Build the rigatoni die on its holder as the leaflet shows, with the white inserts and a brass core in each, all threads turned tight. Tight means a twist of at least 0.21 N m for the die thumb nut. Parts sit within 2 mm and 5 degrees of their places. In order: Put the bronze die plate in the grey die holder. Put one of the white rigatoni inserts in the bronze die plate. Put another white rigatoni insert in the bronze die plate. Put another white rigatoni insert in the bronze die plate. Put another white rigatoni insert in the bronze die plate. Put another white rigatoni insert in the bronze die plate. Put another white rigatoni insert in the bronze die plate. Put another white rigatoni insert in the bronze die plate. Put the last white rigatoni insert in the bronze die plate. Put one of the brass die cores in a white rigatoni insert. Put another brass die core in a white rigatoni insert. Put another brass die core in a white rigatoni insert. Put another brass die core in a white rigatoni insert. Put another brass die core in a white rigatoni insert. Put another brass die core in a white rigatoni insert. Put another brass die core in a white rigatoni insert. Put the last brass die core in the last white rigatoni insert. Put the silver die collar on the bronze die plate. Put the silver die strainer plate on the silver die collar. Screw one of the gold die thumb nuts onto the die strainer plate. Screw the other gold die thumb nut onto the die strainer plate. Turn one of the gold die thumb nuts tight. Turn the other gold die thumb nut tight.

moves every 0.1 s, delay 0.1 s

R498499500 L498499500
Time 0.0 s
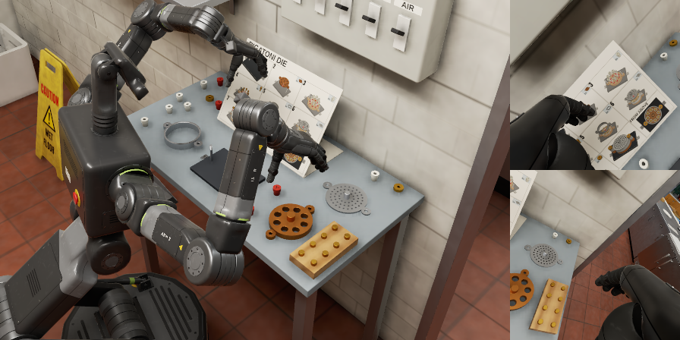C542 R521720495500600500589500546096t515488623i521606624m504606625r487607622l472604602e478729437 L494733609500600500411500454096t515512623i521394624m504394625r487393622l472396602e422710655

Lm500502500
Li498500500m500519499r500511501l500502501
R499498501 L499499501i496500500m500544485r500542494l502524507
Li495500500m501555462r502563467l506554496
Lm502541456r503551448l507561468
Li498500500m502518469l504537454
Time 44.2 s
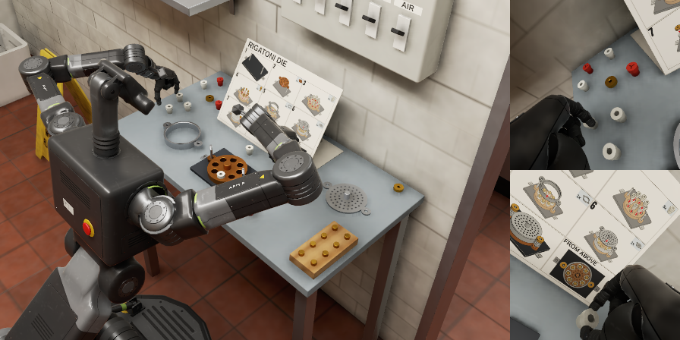C542 R513784582501600500572499569011t515527624i515561625m507545563r490543556l478542551e523721492 L424791672500600500438500422046t515495625i515412625m506456574r490460566l479461560e330749638

R450502497499493501500e494492519 L499504501
R456504497499494501500e493490519
R463506498500496500500e494494520 L500498499
R469508498500497500500e496499519
R476511498500498501500e496502518
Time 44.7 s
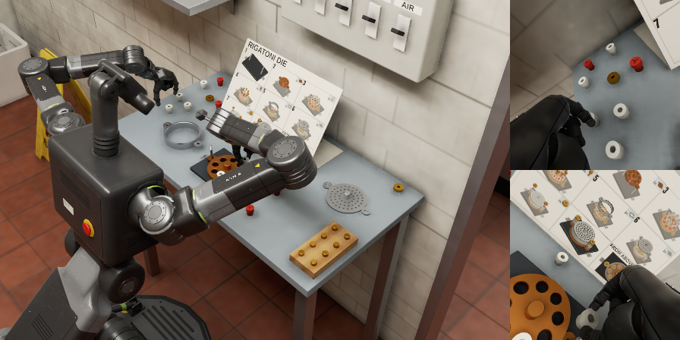C542 R491786582501600500565500576011t514527624i515561625m507545563r490543556l478542551e521718500 L423793673500600500438500422046t515495625i515412625m506456574r490460566l479461560e330749638

R481513498
R488514498
R494514498
R498508498
hold
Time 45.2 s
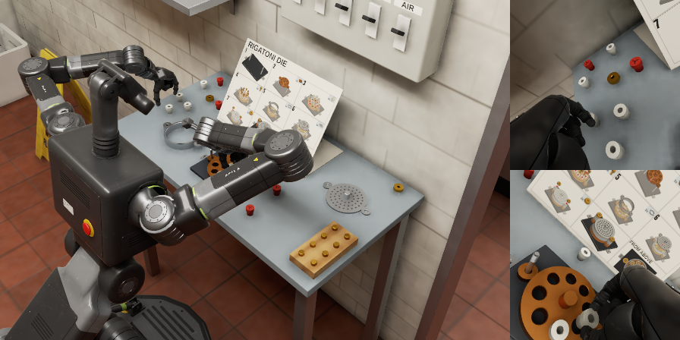C542 R482793581500600499563500577011t514527624i515561625m507545563r490543556l478542551e520721508 L423793673500600500438500422046t515495625i515412625m506456574r490460566l479461560e330749638

hold
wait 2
R500499499 L500499498
L501498498
L501498498
hold
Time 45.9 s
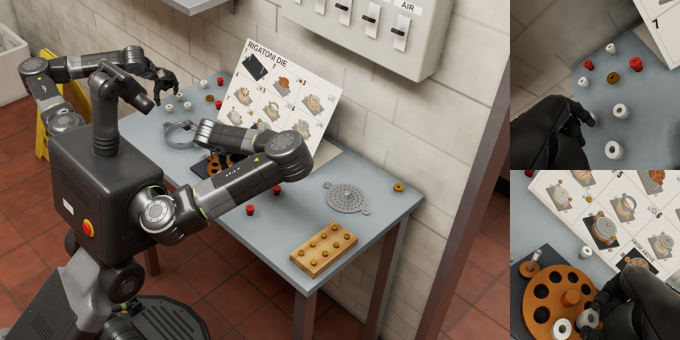C542 R482794581500600499563500577011t514527624i515561625m507545563r490543556l478542551e520721508 L424793673500600500438500422046t515495625i515412625m506456574r490460566l479461560e330749638

hold
R500500497
R501501496
R501502496
R500504498
R500506499
R500507499t504518495
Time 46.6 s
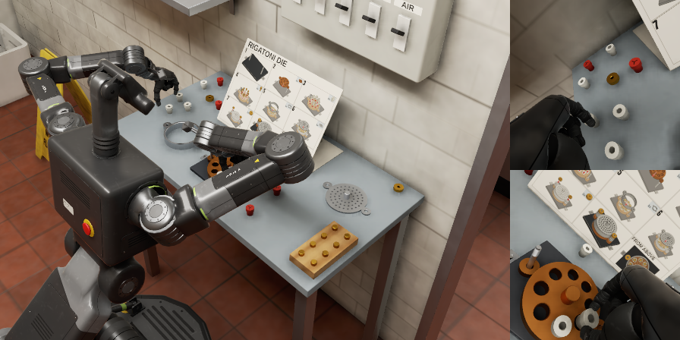C542 R482795580500600499563500577011t514527624i515561625m507545563r490543556l478542551e520722508 L424793672500600500438500422046t515495625i515412625m506456574r490460566l479461560e330749638

R500508498
R500507498
R500504499
hold
hold
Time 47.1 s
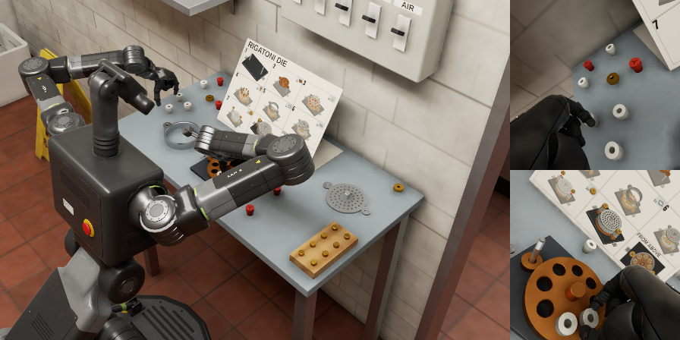C542 R483799580500600499563500577011t516527624i515561625m507545563r490543556l478542551e521724509 L424793672500600500438500422046t515495625i515412625m506456574r490460566l479461560e330749638

Rt501513496i502488496 L501506499t500499500i500503500
R500498499t501504499i501496499 L503514499t500493500i500509500
R500497499t500499500i500501500 L503518500t500490500i500512500
R500496499i500501500 L502517500t499490500i500512500
R500493498t500499500i499502500 L501514499500500500500t499490500i500512500
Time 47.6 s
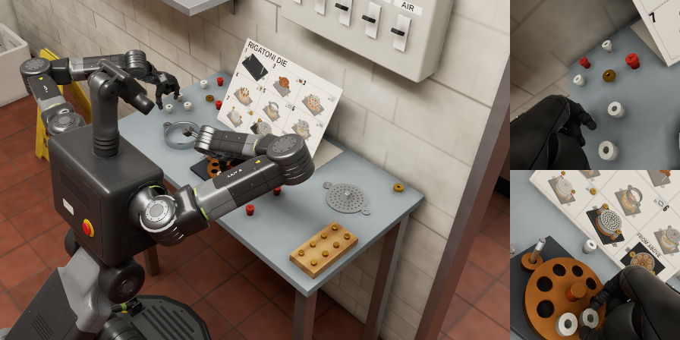C542 R483798580500600499563500577013t515526624i515563626m507545563r490543556l478542551e521724509 L425799673500600500438500422034t515488625i515422625m506456574r490460566l479461560e331750639

R500490498t500498500 L500509498t500491500i500512500
R501489498t501494500i500507500m500500502r500499501l500499501e498492496 L500503499t500491500i500512500
R503490496t500489500i500512500r500497503e498491494 Lt501490500i501511500
R507493492t500486500i500517500m500499507r500498506l501498505 Lt500489500i500506500
R512495487t499490500m499500506r500499504l501499503 Lt500494500i500502500
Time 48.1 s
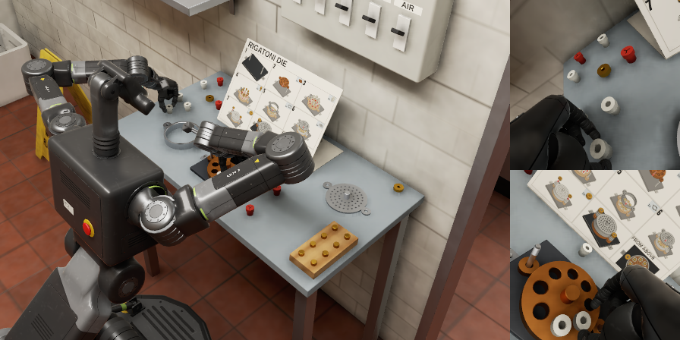C542 R483794580500600499563500577022t516520624i515570626m507545564r490541557l478541552e520721507 L425803673500600500438500422014t515476625i515437626m506457574r490460566l479461560e332751639

R518496482500501500500t499496500m499500506r500500503l500499503 L500499498t500495498i501508497m500500499r500499499l500499499
R523495478500502500500m500499505r500500502l500499504 L500498498t501490496i503515494m500500497r500500497l501500497
R527496474500504500500m500499504 L500492498t501485495i503519493
R529496472500505500500r500500502l501500503e505505458 L500484498t502483495i503515495m500500497r500500497l501500497
R529496471500506500500r500500502e502504458 L501478496t502481495i503515495m500500497r500500497l501500497
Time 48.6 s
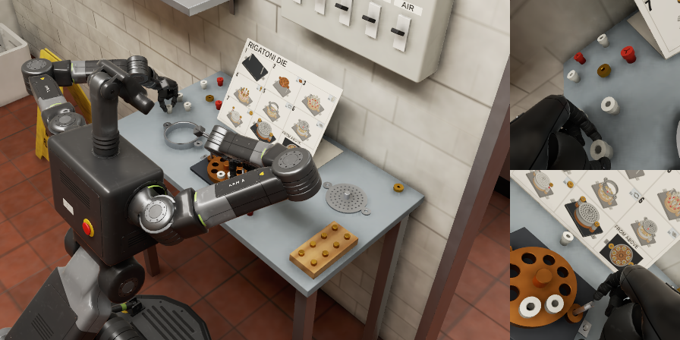C542 R494792569500600500566500575037t515511624i515582626m506543574r490540563l478539558e524723487 L425801673500600500438500422011t515474624i516440625m506456571r490460563l479461557e331750639

R529496471500507500500r500500502e500506459 L503477493m500500497
R530496471500508499500r500500502l500500501e499509460 L506478489t502483495i502517494m500500497r500500497l500500498
R530497471500509499500e498511460 L508481484e506493503
R530497471500509500500e496512460 L511483479m500500497r499500497l500499498
R530497471500509500500e494512461 L513485475
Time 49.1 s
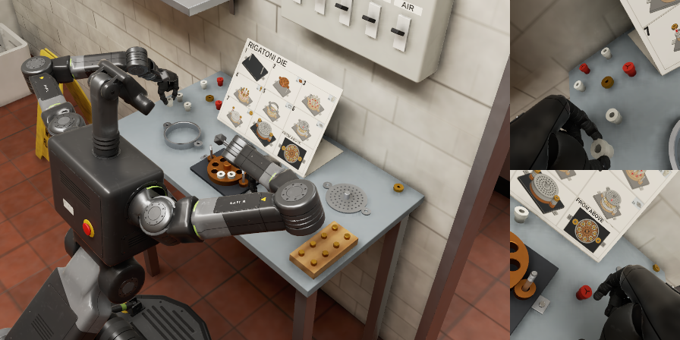C542 R508791556500600500575500566037t515511624i515582626m506544574r490540565l479539560e524727469 L427792668500600500438500422010t515473624i517439625m506456567r491460560l479461554e333749640

R530496471500509500500 L514488471m500500497r500499498l500499498
R529496472500508500500 L516489467
R529497472500508500500 L519491463
R530497471500509499500 L522492458m500499498r499499499l500499499
R530497471500508499500 L524493453e534489512
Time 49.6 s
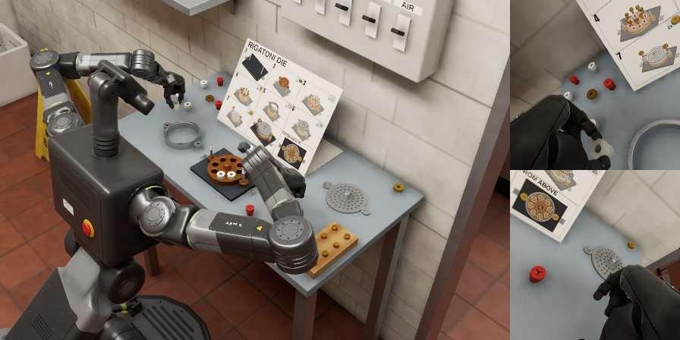C542 R524790541500600500584500554037t515511624i515582626m506544574r490540566l478539560e519735450 L435786653500600500438500422010t515473624i517439625m506456564r491459557l479460552e341746643

R529497472500507500500e487515473 L526494450e544484511
R529498472500506500500e486513476 L526494449r500498499l500499500
R528498473500506500500e487514479 L526493449
R524501476500504500500 L526494449
R520502480500503499500 L526494450
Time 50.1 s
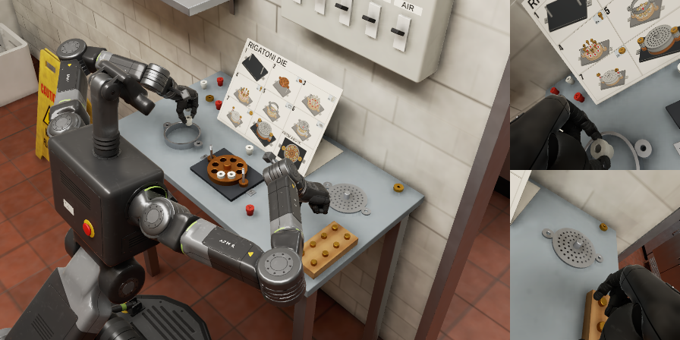C542 R539789526500600501590500543037t515511624i515582626m506544574r490540566l478539560e512743436 L448783627500600500438500422011t515473624i517439625m506455562r490457556l478458551e363738648

R517503484 L525494451
R513504487 L523496454
R507505492 L520498459e550488487
R503506496 L517500465t503484496e543490485
L514502470e536495487
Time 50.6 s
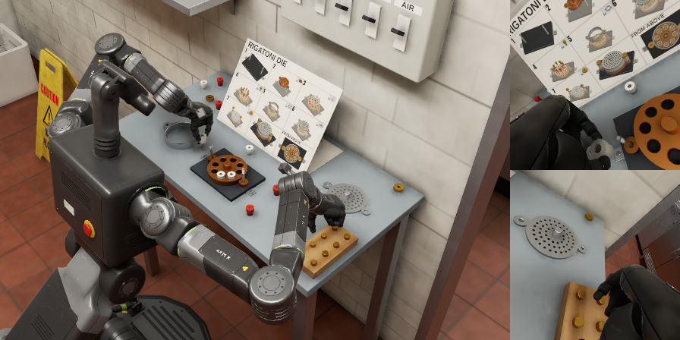C542 R548791518500600501591499540037t515511624i515582626m506544574r490540566l478539560e508749430 L461781603500600500438500422011t515473624i517439625m506455562r490457556l478458551e394732644

R499501500 L512506474e532498487
R499498500500500500500 L511508478
L509510482e522496488
L506515485e517493489
L504517489e514497491
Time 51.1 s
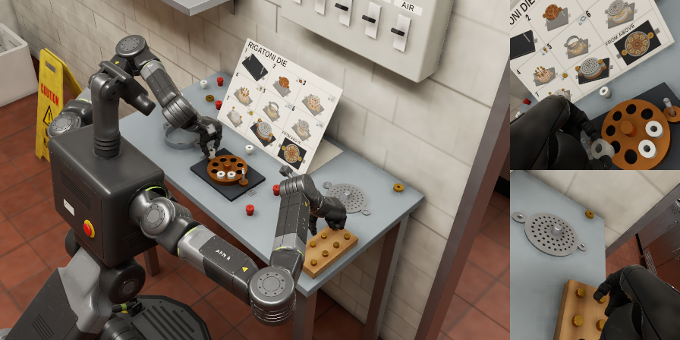C542 R548793518500600500591500540037t515511624i515582626m506544574r490540566l478539560e508749430 L468785589500600500438500422011t517473624i517440625m506455562r490457556l478458551e410730637

L502518493
L500516497
L499510499
hold
hold
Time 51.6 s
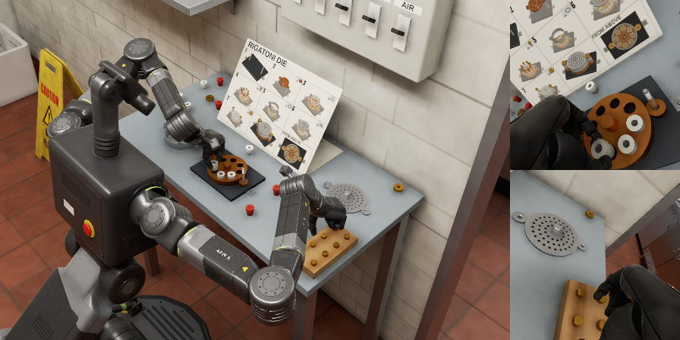C542 R548793518500600500591500540037t515511624i515582626m506544574r490540566l478539560e508749430 L469793586500600500438500422011t517473624i517440625m506455562r490457556l478458551e415731634

hold
Lt500483495
hold
R498499501 L498499502
hold
hold
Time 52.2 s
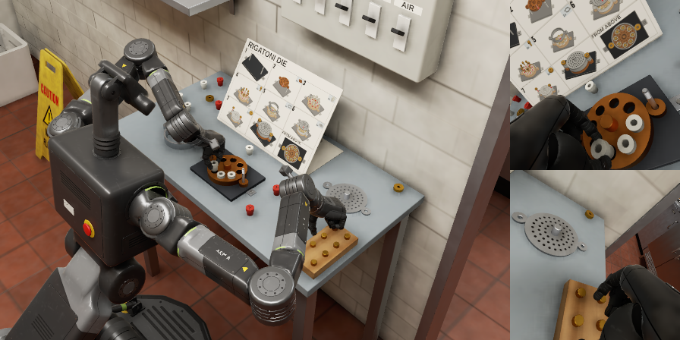C542 R548793518500600501591500540037t515511624i515582626m506544574r490540566l478539560e508749430 L469793586500600500438500422011t516473624i517440625m506455562r490457556l478458551e414732634

hold
L499502500
L499506500
L498508500
L498508500
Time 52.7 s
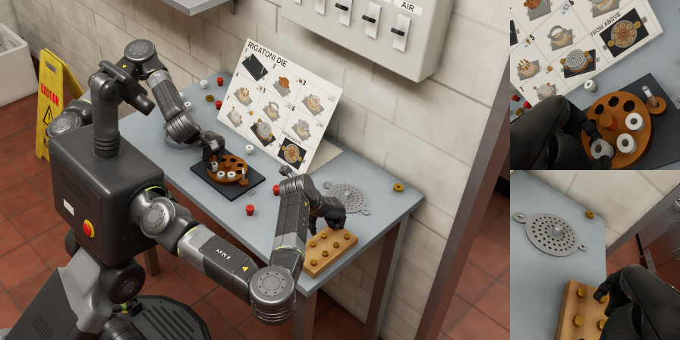C542 R548793518500600500591500540037t515511624i515582626m506544574r490540566l478539560e508748430 L469796586500600500438500422011t516473624i517440625m506455562r490457556l478458551e415733635

R498498501 L499508500
L499509500
L499505500
L498501500
hold
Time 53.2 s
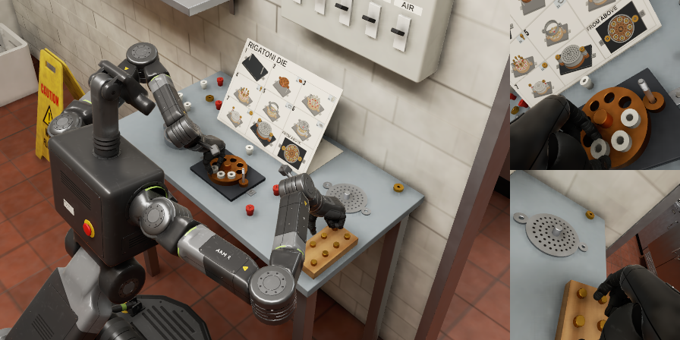C542 R548793518500600500591500540037t515511624i515582626m506544574r490540566l478539560e508748430 L469799586500600500438500422011t516473624i517440625m506455562r490457556l478458551e415735635

hold
Lt501492498i501509497
L498498500t500499500i499500500
Lt500501500i500499500
L499496500t500502500i500499500
L499491500t500502500i500499500
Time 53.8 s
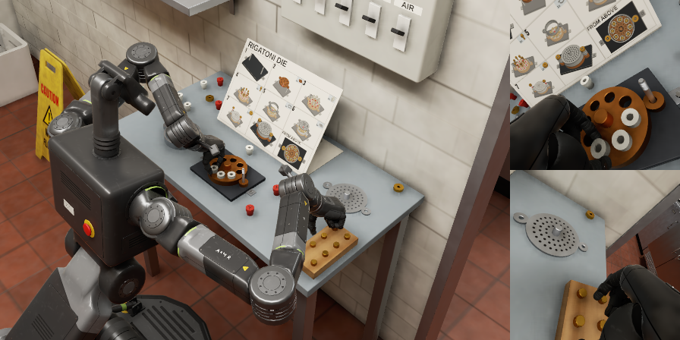C542 R548793518500600500591500540037t515511624i515582626m506544574r490540566l478539560e508748430 L469799586500600500438500422013t516474624i516437626m506455562r490457556l478458551e415735635

L499487501t500503500i500498500
L497488505t500507500i500489500m500501504r500501504l501502502
L495491511t499512500i499485500l500501503
R499499500 L492493522t499516500i499482500m500502508r500502507l501502506e476496513
L489494532500501500500t499515500i499484499m500501507l500501504e466497516
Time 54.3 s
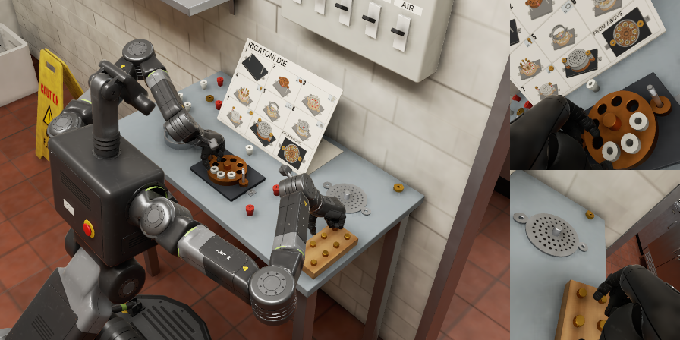C542 R548793518500600501591500540037t515511624i515582626m506544574r490540566l478539560e508748430 L468794589500600500438500422025t516482624i516428626m506456565r490458559l478459553e412733636

L485495541t500509500m500500506r500499503e456501519
L483495547500501500500t500503500m500499504r500500502l500500502e448503519
L482495550500501500500r500500502e445506516
L482495550500502500500e444506512
L482497549l501500501e447507508
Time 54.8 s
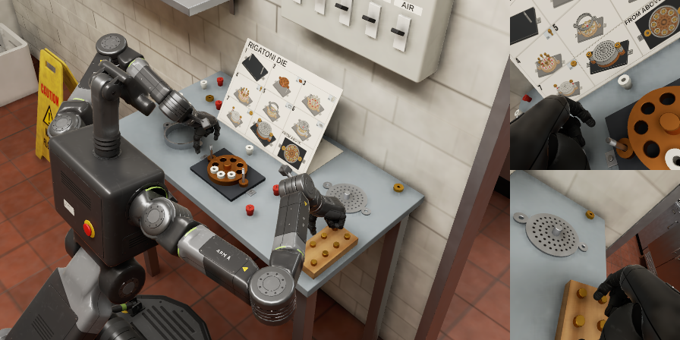C542 R548793518500600501591500540037t515511624i515582626m506544574r490540566l478539560e508749430 L462792610500600500436500423046t515495624i515412625m506456574r490459564l478460558e388734646

L482496550500501500500r500501501e450509504
L483496550501502499500e452509501
L482496550501502499500l500500501e455507498
L482496550
L483495550500501500500
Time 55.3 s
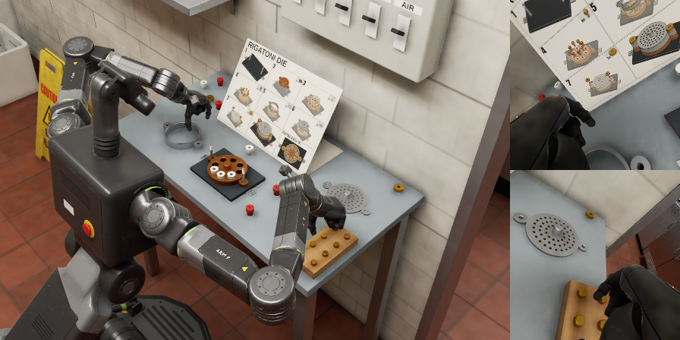C542 R548793518500600500591500540037t515511624i515582626m506544574r490540566l478539560e508749430 L452790639500600500434500425046t515495624i515412625m506456574r490460566l479461559e359738647

L483497549500502500500
L482497549
L483498547
L484500544500501500500
L487503537e489502497
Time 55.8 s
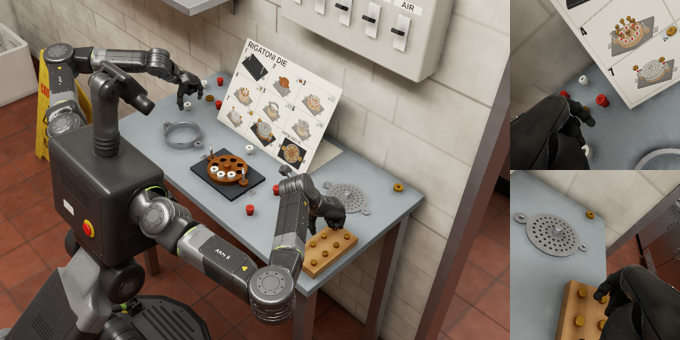C542 R547793518500600500591500540037t515511624i515582626m506544574r490540566l478539560e508749430 L445789662500600500432500427046t515495624i515412625m506456574r490460566l479461560e348742645

L489505529
L493506519
L496508510501500500500
L498505504
hold
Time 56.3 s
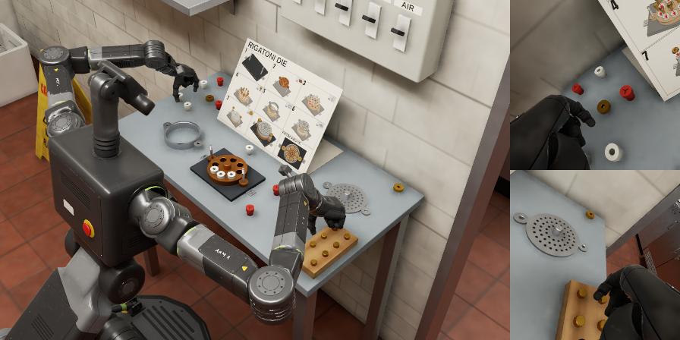C542 R547793518500600500591500540037t515511624i515582626m506544574r490540566l478539560e508749430 L440792676500600500431500427046t515495624i515412625m506456574r490460566l479461560e345744645

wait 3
L500499499
hold
L500499498
hold
hold
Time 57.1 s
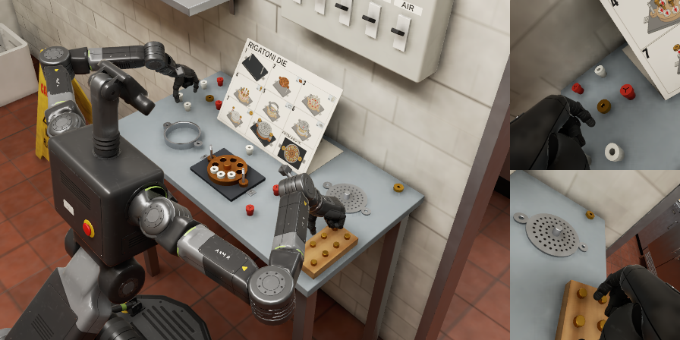C542 R548793518500600500591500540037t515511624i515582626m506544574r490540566l478539560e508749430 L440793676500600500431500427046t515495624i515412625m506456574r490460566l479461560e345744645

hold
L500507500t500495500i500507500
L501514501t500489500i500513500
L501519501t500489500i500513500
L501518500500500499500t500490500i500512500
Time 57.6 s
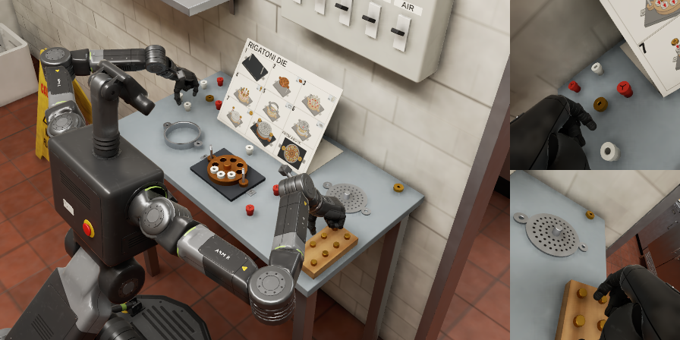C542 R547793518500600500591500540037t515511624i515582626m506544574r490540566l478539560e508749430 L441797676500600500431500427035t515488625i515421625m506456574r490460566l479461560e346745645

L500514499t500491500i500511500
L499509499t500491500i500511500
L499504500t500491500i500511500
Lt500489500i500505500
Lt500489500i501505500
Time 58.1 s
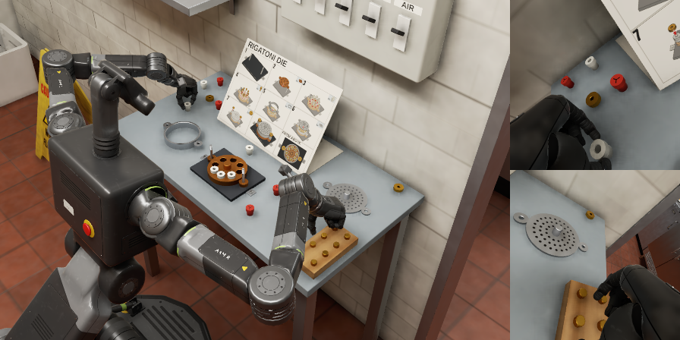C542 R547793518500600500591500540037t515511624i515582626m506544574r490540566l478539560e508749430 L441803676500600500431500427013t515475625i515437625m506456574r490460566l479461560e346747645

Lt500498499i500504499
Lt501494497i502512496m500500498r500500498l500500498
L499498499t502488495i503519493m500500497r500500497
L500492499t502484495m500500497l501500497
L500484500t502482495m500500497r500500497
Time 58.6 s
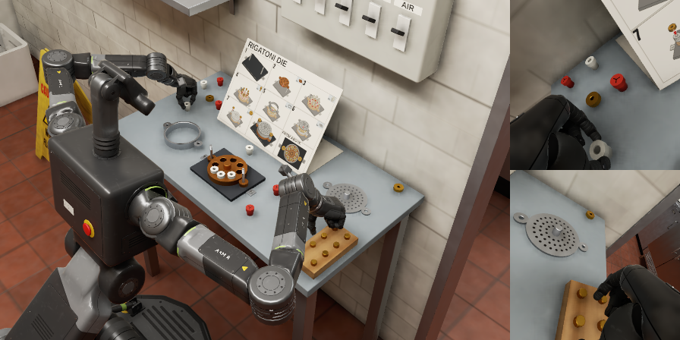C542 R548793518500600500591500540037t515511624i515582626m506544574r490540566l478539560e508749430 L441803676500600500431500427011t515474624i516440625m506456572r490460564l478460558e346747645

L500476499t501485496i502512496m500500497r500500497l501499498
L500472498t501490498i501507498m500500497l500500498e499490499
L501474493t501492499i501506499m500500497r500500497l500500498
L504478487m500500497l500500498
L506483480500501500500t501493498m500500497r500499497l500499498
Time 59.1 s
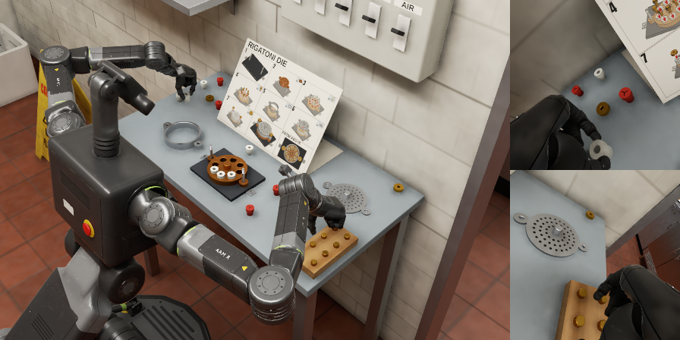C542 R547793518500600500591500540037t515511624i515582626m506544574r490540566l478539560e508749430 L442790674501600500431500427011t515473624i516438626m506456567r490460560l479460554e346743645

L509487474500502500500m500500497l500499498
L512491466500503500500
L514493459500503500500
L516493453500503500500m500499499r499499499l500499499e517489503
L517493450499504500500t501491498i501509497
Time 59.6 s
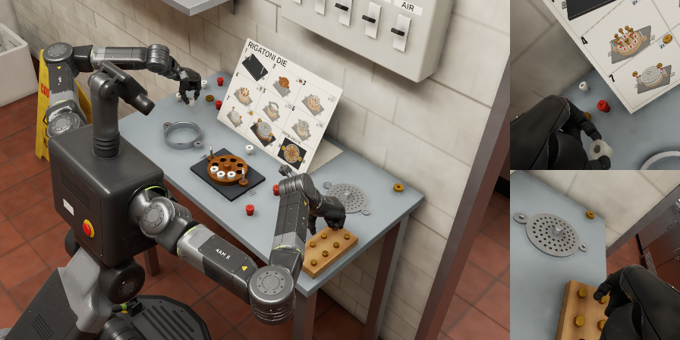C542 R547793518500600500591500540037t515511624i515582626m506544574r490540566l478539560e508748430 L448785655501600500428501430011t515473624i516438626m507456564r490459557l478459552e351740646

L518493448499505500500t501489498i501511496r500499499
L518495447499505500500t501488497i502513495r500498499
L519493448500505500500t501486496i502514495m500500499e533486503
L518493448500505500500t501483496i502514495e536485501
L518493448500505500500t502483495i503515495e540484499
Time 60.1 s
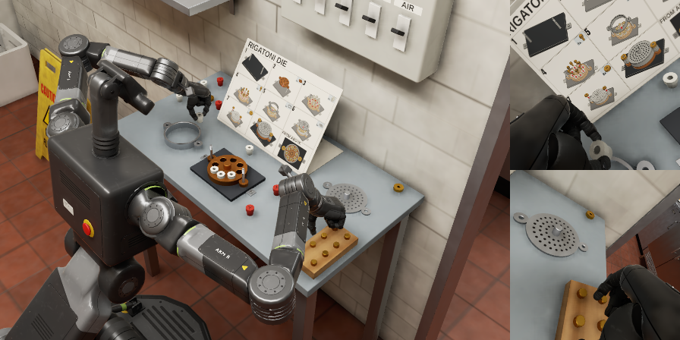C542 R548793518500600500591500540037t515511624i515582626m506544574r490540566l478539560e508749430 L458782628501600500422501437011t515473624i516440625m507455563r490457556l478458551e367734647

L518493448500505500500e543484496
L517493449500504500500e544484494
L515494453499503500500t501486496i501514495e544486490
L513497459499503500500t501485496i501516494
L511501468
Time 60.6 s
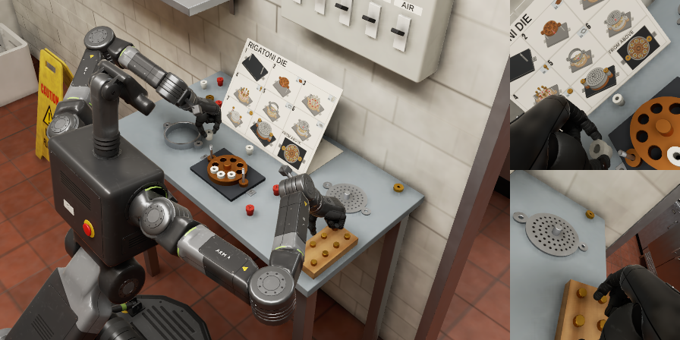C542 R548793518500600500591500540037t515511624i515582626m506544574r490540566l478539560e508749430 L466780604500600500419500442010t516472624i516439625m507455562r490457556l478458551e385727645

L507506477500502500500t502484496
L505512483t501489498i502511497l500500499
L502519489t501494499i501507498
L501524495499501500500
L499523498m500500501l501500501
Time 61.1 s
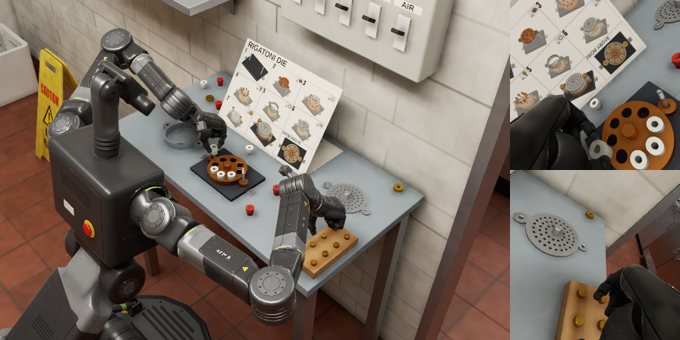C542 R548793518500600500591500540037t515511624i515582626m506544574r490540566l478539560e508749430 L469786594500600500417500444011t516473624i516439625m507455562r490457556l478458551e397727641

L499519500e504508501
L499510500500500499500
hold
hold
hold
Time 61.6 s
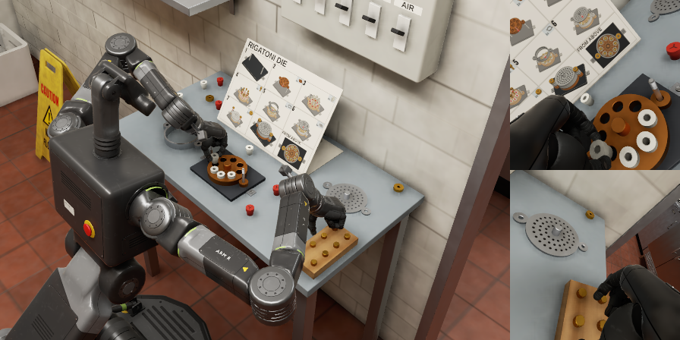C542 R548793518500600500591500540037t515511624i515582626m506544574r490540566l478539560e508749430 L470793594500600499417500444011t516473624i515439625m507455563r490457556l478458551e399731642

hold
hold
L498499501
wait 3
L499500500
L500501499
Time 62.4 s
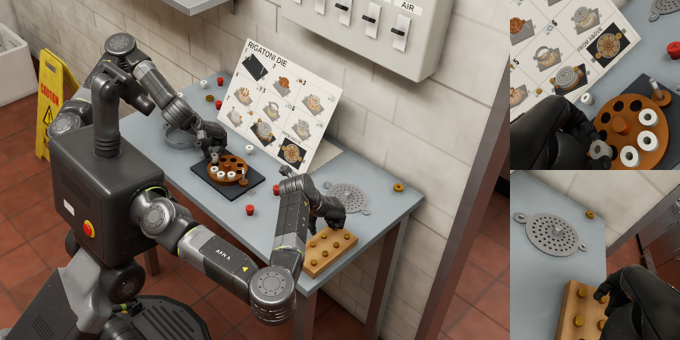C542 R548793518500600500591500540037t515511624i515582626m506544574r490540566l478539560e508749430 L470793594500600499417500444011t516473624i515439625m507455563r490457556l478458551e399731642

L500503499
L499505499
L498507500
L498508500
L499509500
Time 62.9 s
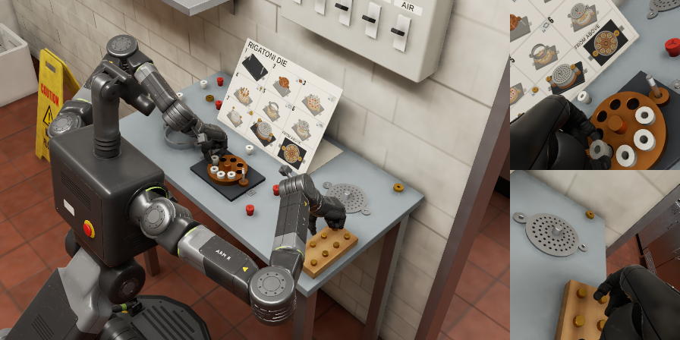C542 R548793518500600500591500540037t515511624i515582626m506544574r490540566l478539560e508749430 L470796594500600499417500444011t516473624i515439625m507455563r490457556l478458551e400733642

L499508500t499493498
L499505500
hold
hold
L498499500t500494499i501505499
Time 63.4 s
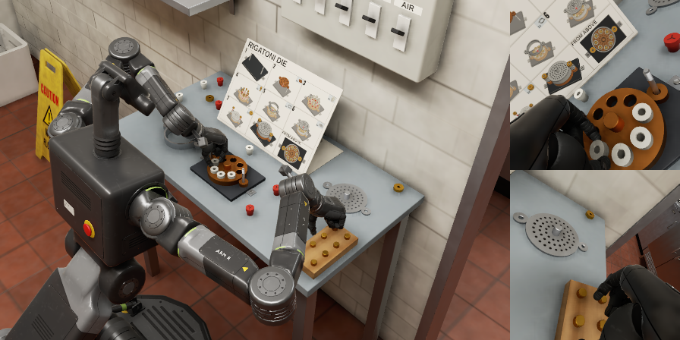C542 R548793518500600500591500540037t515511624i515582626m506544574r490540566l478539560e508749430 L470799594501600499417500444011t515473624i515439625m507455563r490457556l478458551e401735642

L498498500t500498500i500502500
L498497500t500501500i500499500
L499496500t500502500
L499491500t500502500i500499500
L500486501t500503500i500498500
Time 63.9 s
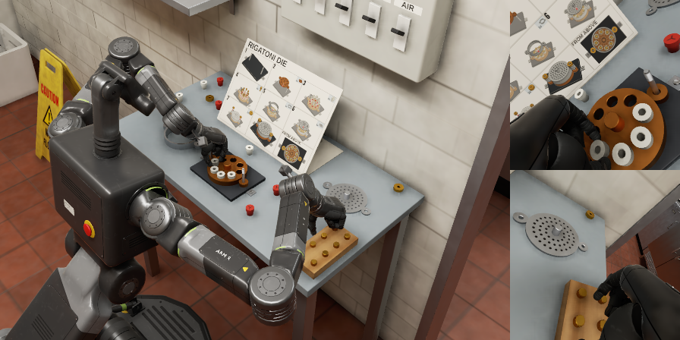C542 R548793518500600500591500540037t515511624i515582626m506544574r490540566l478539560e508749430 L470798594500600499417500444014t515475624i515437626m507455563r490457556l478458551e400735642

L505485505t500505500i500493500m500501502r500501501l500501501
L511488510t500510500i500487500m500500502r500500503
L518491516501504500500t500514500i500483500m500501507r500501504l501503503e497495500
L523492521501508500500t500517500i500482500m500501507r500501503l501502505
L527492524500512500500t500511500m500501507r500503504l500500504
